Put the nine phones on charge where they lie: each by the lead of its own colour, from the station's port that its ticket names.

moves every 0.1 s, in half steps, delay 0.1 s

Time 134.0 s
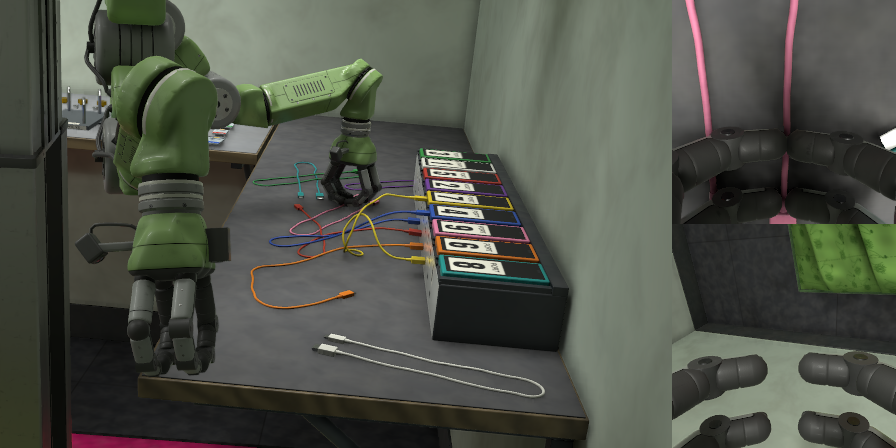C518 R471599426512591461510538592015t518484630i518516630m482515630r482484630e443573519 L518632678500600500413500550000t518508631i518494631m482492630r482508630e448578647

L498492502i500506497
L498484502
L498480500
L500480500
L498480500
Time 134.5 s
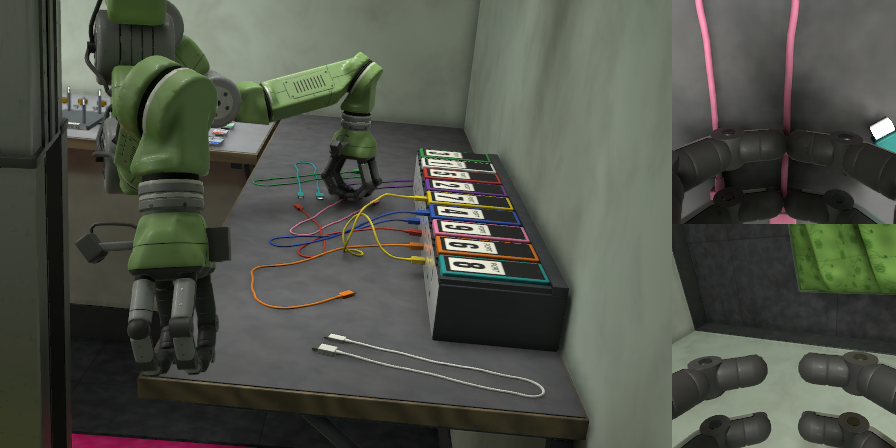C518 R471599427512591461510538592015t518484630i518516630m482515630r482484630e443573519 L518628679500600500413500550000t518508631i518494631m482492630r482508630e448577648

L498484500
hold
hold
hold
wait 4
L494484482500506500500
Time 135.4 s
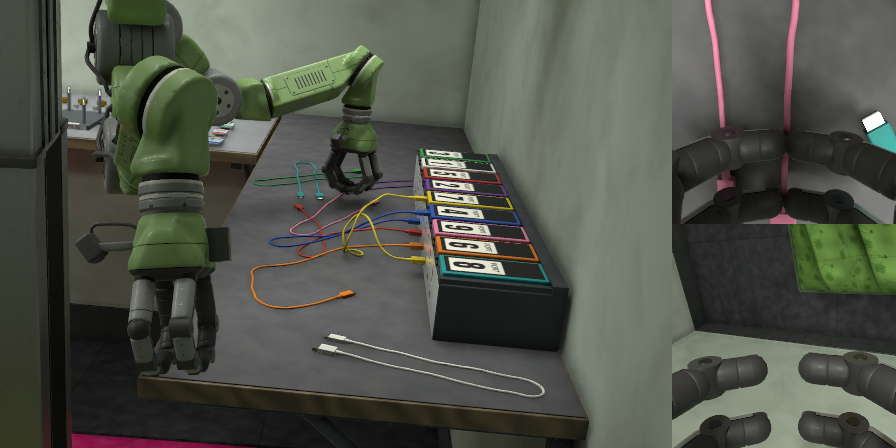C518 R471599427512591461510538592015t518484630i518516630m482515630r482484630e443573519 L518625678500600500413500550000t518508631i518494631m482492630r482508630e449576648

L490464463500512500500
L489446445500518500500
L485436433500522500500
L487430427500522500500
L489430425500524500500
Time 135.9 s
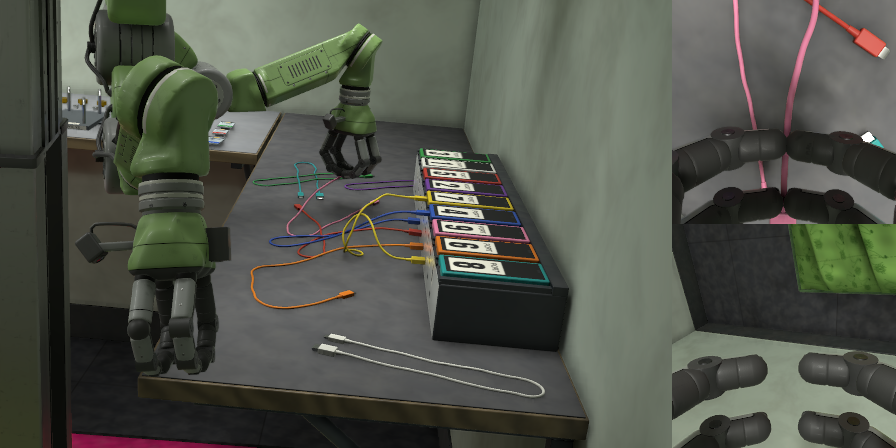C518 R471599427512591461510538592015t518484630i518516630m482515630r482484630e443573519 L516612665501600501422500562000t518508631i518494631m482492630r482508630e445574644

L488442421500524500500
L486458415498524502500
L481476407498524502500
L476492402498524500500
L474500398500524500500
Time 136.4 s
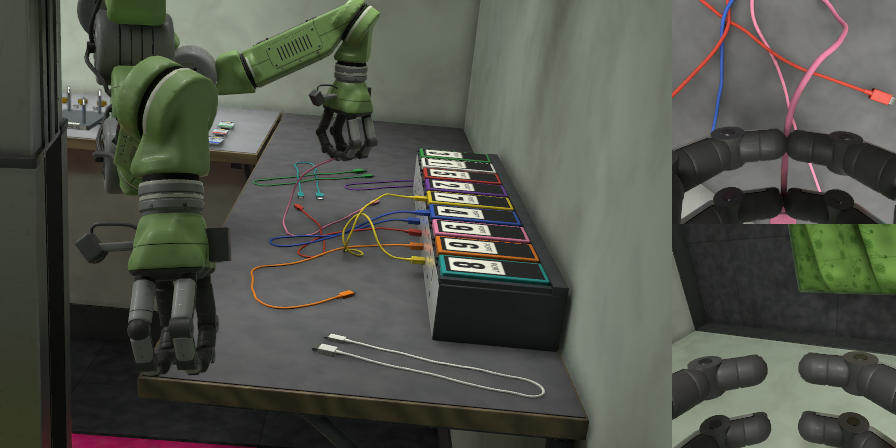C518 R471599427512591461510538592015t518484630i518516630m482515630r482484630e443573519 L512600642501600501437500578000t518508631i518494631m482492630r482508630e440566639

L474502398500524500500
L478504396498524500500
L484504397498524500500
L490504395498524500500
L492504394498524500500
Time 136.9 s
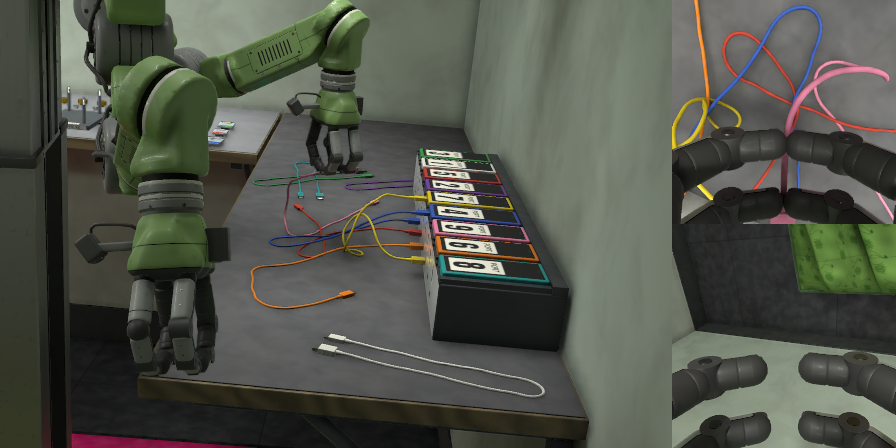C518 R471599426512591461510538592015t518484630i518516630m482515630r482484630e443573519 L506600613501600502457499590000t518508631i518494631m482492630r482508630e437566634

L494502396498524500500
L496502396498524500500
L500502396498524500500
L504504395498524500500
L514508398498524498500
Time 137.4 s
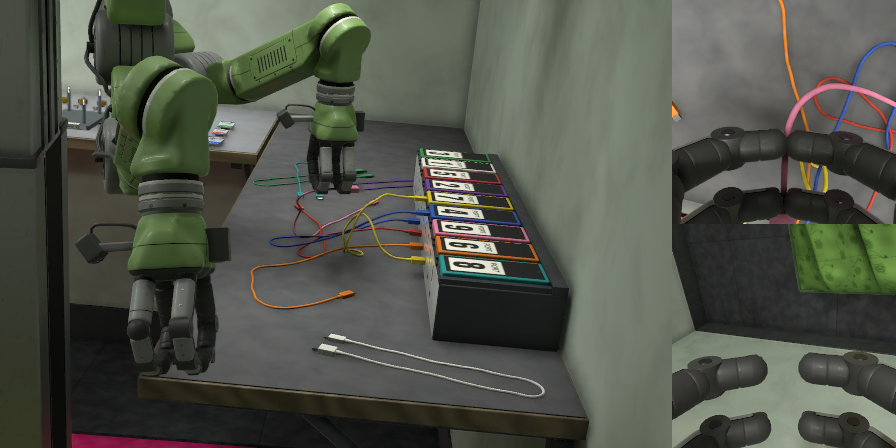C518 R471599426512591461510538592015t518484630i518516630m482515630r482484630e443573519 L505600584501600502478499598000t518508631i518494631m482492630r482508630e445566625

L526512401498524498500
L541520408498524498500
L550530417498522498500
L547544429498518498500
L539556442496514498500
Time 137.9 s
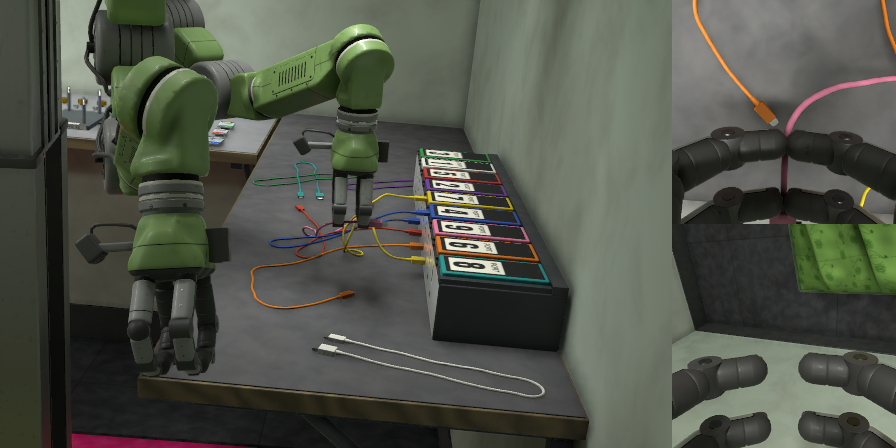C518 R471599426512591461510538592015t518484630i518516630m482515630r482484630e443573519 L515605559502600502500498600000t518508631i518494631m482492630r482508630e458566609

L528572461496510498500
L522580476
L525570486
L531550493
L530530497
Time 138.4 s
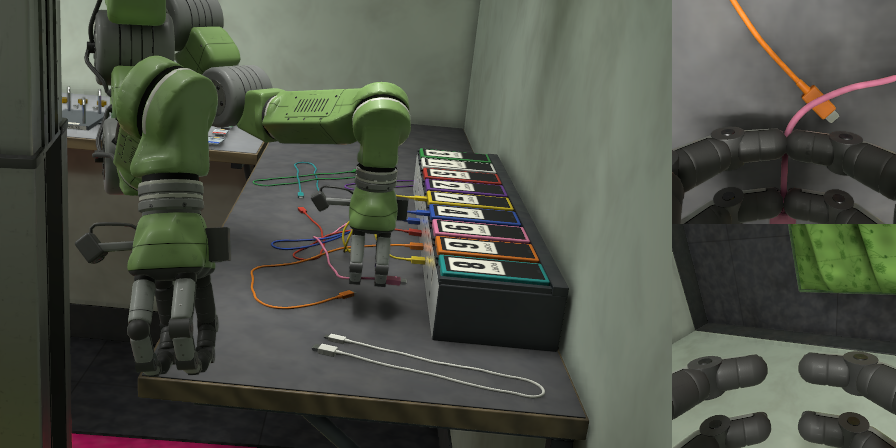C518 R471599427512591461510538592015t518484630i518516630m482515630r482484630e443573519 L522623550501600501506499600000t518508631i518494631m482492630r482508630e464567602

L524516502
L514506503
hold
hold
hold
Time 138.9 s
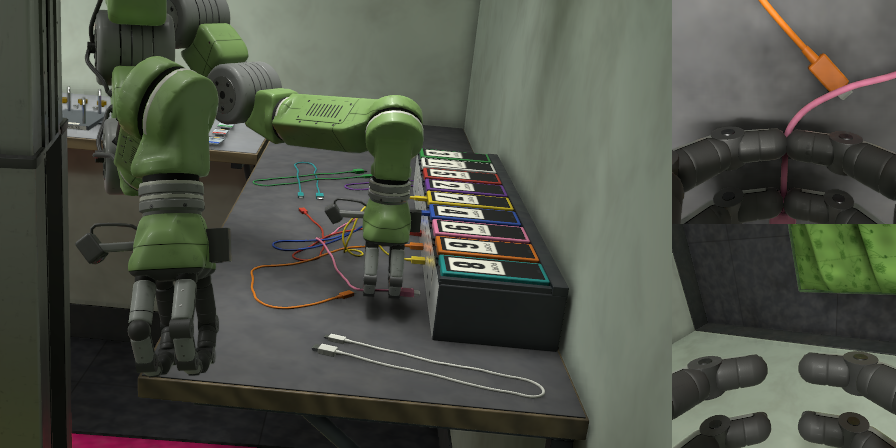C518 R471599426512591461510538592015t518484630i518516630m482515630r482484630e443573519 L527626549502600500506499600000t518508631i518494631m482492630r482508630e468565601

hold
hold
hold
L504500502498500498500
L510500501
L512500501498500498500
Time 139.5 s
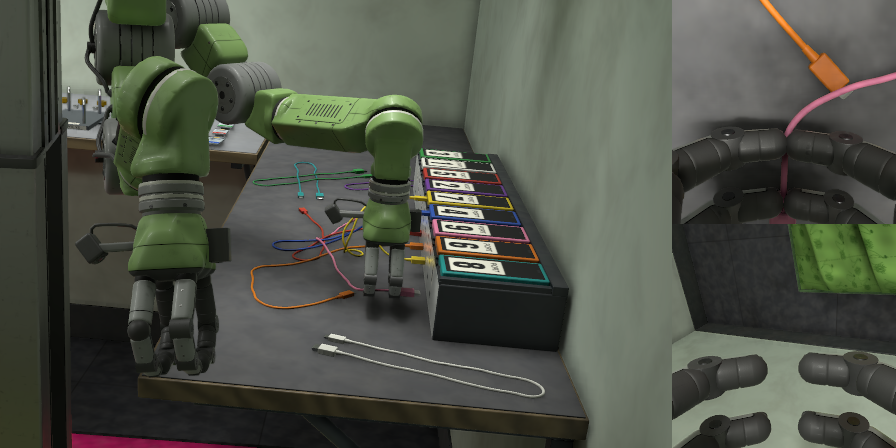C518 R471599426512591461510538592015t518484630i518516630m482515630r482484630e443573519 L527626549503600500506500600000t518508631i518494631m482492630r482508630e468565601

L512500501
L508502503
L508500501
L508500501
L510500501
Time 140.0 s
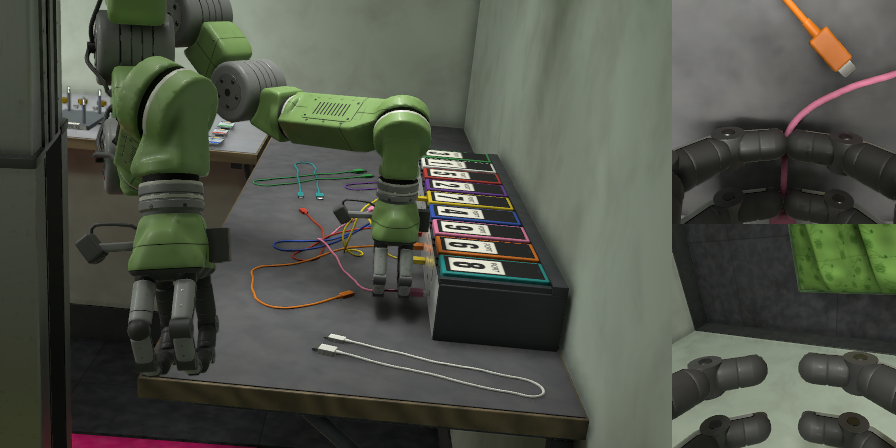C518 R471599426512591461510538592015t518484630i518516630m482515630r482484630e443573519 L531626549503600499506501600000t518508631i518494631m482492630r482508630e470563600

L514500501
L518500500
L522500500
L522498500
hold
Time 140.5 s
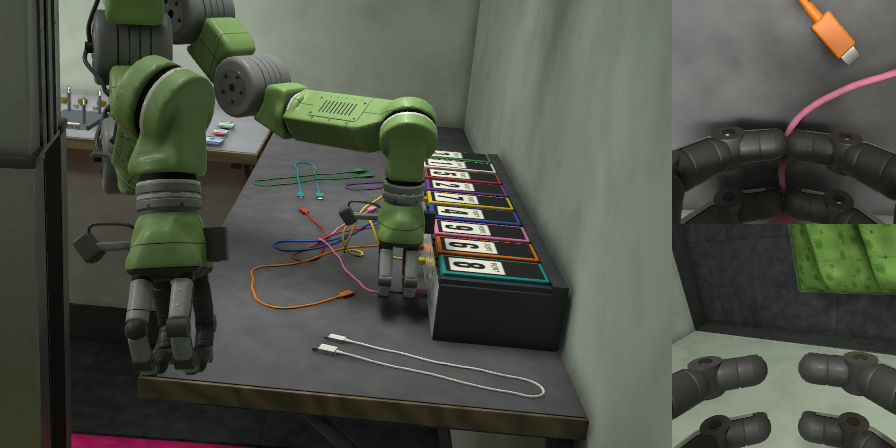C518 R470599426512591461511538592015t518484630i518516630m482515630r482484630e443573519 L532627549503600499506501600000t518508631i518494631m482492630r482508630e472561599

L510500501
L502500502
L494500503
L492500503r500494497
Lt500495497i500507496m500507497
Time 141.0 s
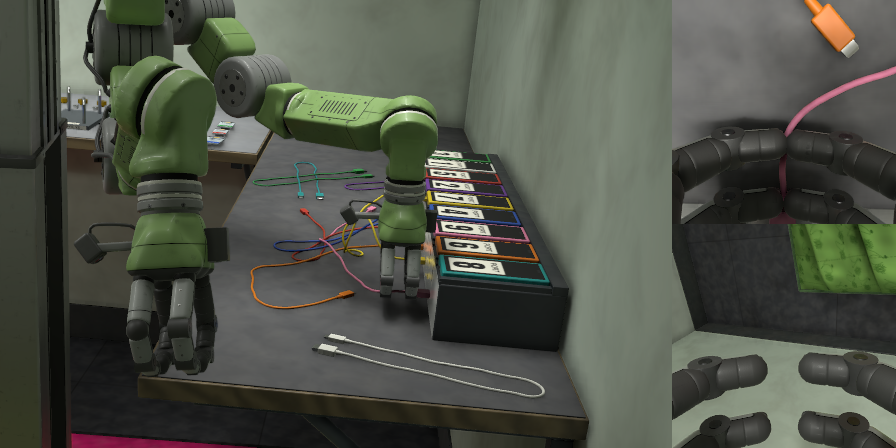C518 R471599426512591461510538592015t518484630i518516630m482515630r482484630e443573519 L533626549504600499506501600000t518508631i518494631m482492630r482508630e472562599

Li500508495m500507496r500493496
Lt500494496i500509494m500508495r500492495
Li500510494m500509495r500491495
hold
Lt500497497i500506496m500505496r500495496
